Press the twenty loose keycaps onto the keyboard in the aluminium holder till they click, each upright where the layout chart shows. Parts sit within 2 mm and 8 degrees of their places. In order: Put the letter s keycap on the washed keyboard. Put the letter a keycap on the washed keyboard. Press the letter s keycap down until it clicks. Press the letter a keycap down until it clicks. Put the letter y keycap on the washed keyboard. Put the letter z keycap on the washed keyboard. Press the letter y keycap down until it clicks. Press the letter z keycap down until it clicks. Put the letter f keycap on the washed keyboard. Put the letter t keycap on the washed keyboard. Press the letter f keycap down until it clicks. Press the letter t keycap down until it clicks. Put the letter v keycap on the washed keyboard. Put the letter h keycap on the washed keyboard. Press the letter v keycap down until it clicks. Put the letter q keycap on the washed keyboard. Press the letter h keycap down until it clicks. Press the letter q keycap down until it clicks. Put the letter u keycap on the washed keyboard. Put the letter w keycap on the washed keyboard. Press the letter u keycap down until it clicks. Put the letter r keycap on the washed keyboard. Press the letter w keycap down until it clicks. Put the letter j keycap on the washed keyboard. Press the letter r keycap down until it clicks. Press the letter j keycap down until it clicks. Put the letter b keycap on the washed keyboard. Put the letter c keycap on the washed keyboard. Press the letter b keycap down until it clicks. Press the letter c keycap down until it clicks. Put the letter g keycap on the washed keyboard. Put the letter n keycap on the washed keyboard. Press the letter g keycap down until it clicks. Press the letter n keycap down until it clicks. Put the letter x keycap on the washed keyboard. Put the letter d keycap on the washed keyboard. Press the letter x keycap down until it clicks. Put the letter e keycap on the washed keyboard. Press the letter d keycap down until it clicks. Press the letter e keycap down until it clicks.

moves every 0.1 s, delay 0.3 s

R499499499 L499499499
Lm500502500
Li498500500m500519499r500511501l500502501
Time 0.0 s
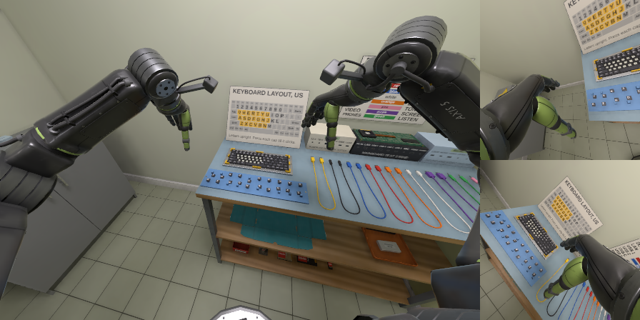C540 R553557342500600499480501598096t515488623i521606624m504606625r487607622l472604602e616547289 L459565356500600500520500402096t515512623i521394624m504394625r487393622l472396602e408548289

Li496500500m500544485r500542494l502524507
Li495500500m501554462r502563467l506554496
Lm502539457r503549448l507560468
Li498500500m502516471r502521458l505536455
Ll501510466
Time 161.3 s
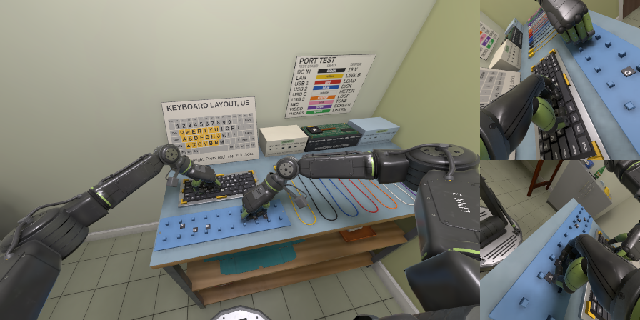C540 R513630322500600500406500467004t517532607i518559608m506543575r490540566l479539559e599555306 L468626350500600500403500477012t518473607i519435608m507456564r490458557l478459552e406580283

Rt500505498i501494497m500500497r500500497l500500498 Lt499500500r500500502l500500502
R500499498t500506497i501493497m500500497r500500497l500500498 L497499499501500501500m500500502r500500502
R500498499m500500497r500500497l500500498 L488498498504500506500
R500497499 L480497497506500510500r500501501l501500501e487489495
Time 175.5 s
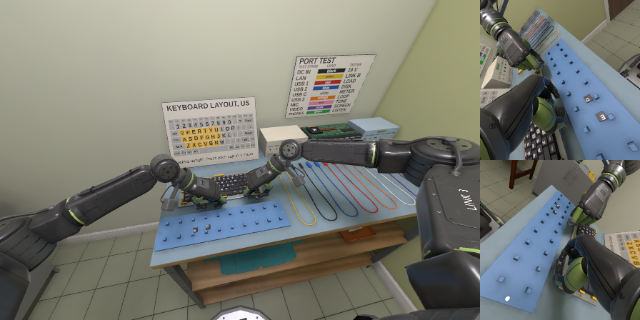C540 R514622339500600500401500484004t518533606i518559609m507545563r490542556l478541551e599551306 L474622327497600503401497484010t517471606i517435607m506456574r490460566l478461559e396578277

R448501511e453503518 L499504489499501499500
R444502508500499501500e447504516 L499503495
R445502506 L500501498
R450502505
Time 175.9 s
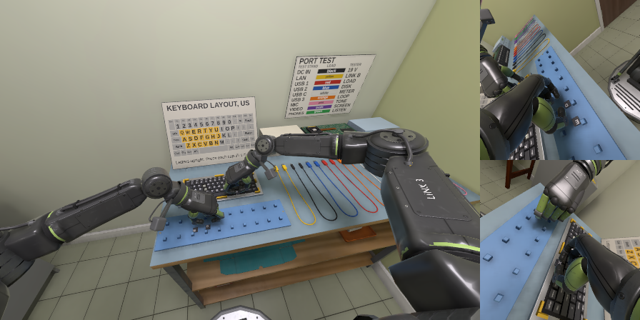C540 R495623345501600500402501482004t518533606i518559609m507545563r490542556l478541551e582552315 L473625316499600501401499487011t517471606i518435608m506456574r490460566l478461560e390579271

R459502502501500500500
R469502500
R481501500
R491501499
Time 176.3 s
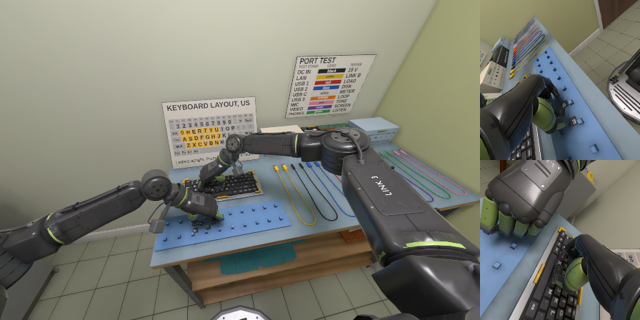C540 R471624348500600499402500481004t518533606i518559609m507545563r490542556l478541551e560555320 L473625316500600500401500487011t517471606i518435608m506456574r490460566l478461560e390580270

R497500499
hold
hold
hold
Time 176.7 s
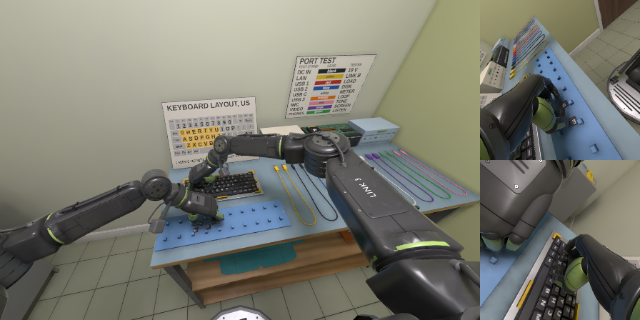C540 R464625348500600500402500481004t518533606i518559609m507545563r490542556l478541551e551557321 L473625316500600500401500487011t517471606i518435608m506456574r490460566l478461560e390580270

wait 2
R502498499 L502499499
hold
R502499500
hold
R501499499
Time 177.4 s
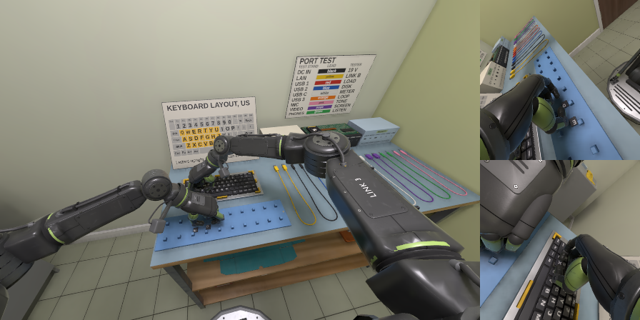C540 R464625348500600500402500481004t518533606i518559609m507545563r490542556l478541551e551557321 L474625316500600500401500487011t517471606i518435608m506456574r490460566l478461560e390580270

hold
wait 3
R500502499e497500500 L501504500500501500500
R500504499500501500500e497501500 L500509500
R500504499e497501500 L500509499500501500500
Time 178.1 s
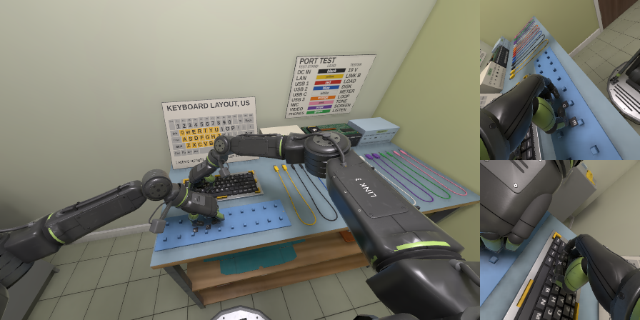C540 R464625348500600500402500481004t518533606i518559609m507545563r490542556l478541551e551557321 L474625316500600500401500487011t517471606i518435608m506456574r490460566l478461560e390580270

Rt501505498i501494497r500501500e498502500 L500506499t500495500i500505500
R501501499t500502499i500498499 L501503499
Rt500499500i500501500r500499500 Li500505500
R501500499t500497500i500504500r500499500 L501500500i501505500
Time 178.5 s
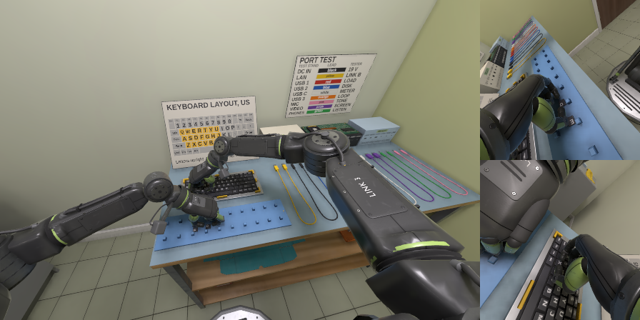C540 R464626348500600500402500482004t518533606i518559609m507545563r490542556l478541551e550556321 L474628316500600500401500488010t517471606i518435608m506456574r490460566l478461560e391581270

Rt500494501i500506500 Li501505500
R500496499t500494500i499508500m500499505r500500503l500500503 Lt500501499i500502499
R500494499m500499506r500499504l500499503 L500500499t501498498i501503497m500500498r500500498l501500498
Rt499499499m500500506r500499507l501498506 Lm500500497r500500497
